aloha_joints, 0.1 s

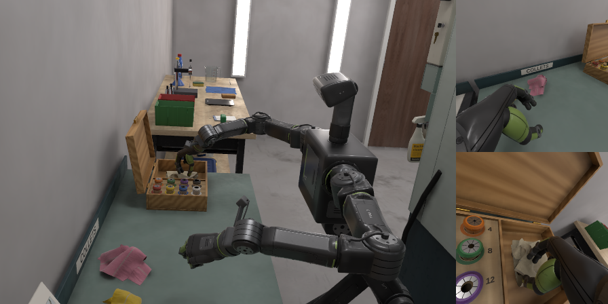R joints 84 61 -86 101 -130 83 -98, 541 -370 74, 0 0 -100, 77 -64 0, 32, tips 15 23 124, 24 71 126, 6 70 126, -10 40 66, -21 39 59. L joints 72 87 -71 101 -61 47 -174, 464 349 146, -1 -57 -82, -99 11 -6, 39, tips 15 -20 124, 23 -74 125, 6 -74 125, -10 -40 66, -21 -39 60. Torso joints 394. Base. Camera 484 1286 792, -7 -93 -35, -100 5 7
[1.248, 1.520, -1.234, 1.769, -1.062, 0.816, -3.029, 0.41, 0.015, -0.020, 0.124, 0.023, -0.074, 0.125, 0.006, -0.074, 0.125, -0.010, -0.040, 0.066, -0.021, -0.039, 0.060, 1.462, 1.062, -1.500, 1.755, -2.268, 1.445, -1.708, 0.33, 0.015, 0.023, 0.124, 0.024, 0.071, 0.126, 0.006, 0.070, 0.126, -0.010, 0.040, 0.066, -0.021, 0.039, 0.059, 0.394, 0.000, 0.000, 0.000]

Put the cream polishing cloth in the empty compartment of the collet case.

[1.248, 1.520, -1.234, 1.769, -1.062, 0.816, -3.029, 0.41, 0.015, -0.019, 0.124, 0.024, -0.074, 0.126, 0.006, -0.074, 0.125, -0.010, -0.040, 0.065, -0.021, -0.039, 0.060, 1.451, 1.073, -1.508, 1.784, -2.308, 1.432, -1.685, 0.33, 0.015, 0.023, 0.124, 0.024, 0.071, 0.126, 0.006, 0.070, 0.126, -0.010, 0.040, 0.067, -0.021, 0.039, 0.059, 0.394, 0.000, 0.000, 0.000]
